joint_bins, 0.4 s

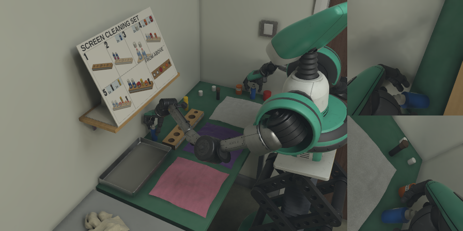R joints -33 41 39 120 42 -62 -8, 351 -514 66, -1 -26 -97, 100 -1 -1, 48, tips 15 15 124, 24 78 126, 6 78 125, -10 40 66, -22 39 60. L joints 56 7 -46 62 22 -62 3, 662 39 61, 13 22 -97, -86 51 0, 48, tips 15 -16 124, 24 -78 125, 6 -78 125, -10 -40 66, -22 -39 60. Torso joints 282. Base. Camera -90 1070 1029, 43 -70 -57, -87 -49 -5

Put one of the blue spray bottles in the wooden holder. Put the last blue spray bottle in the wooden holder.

128 128 128 128 128 128 128 93 128 130 128 128 124 128 128 126 128 128 128 128 128 128 128 128 128 128 128 128 128 128 93 128 126 128 128 132 128 128 130 128 128 128 128 128 128 128 128 128 128 128
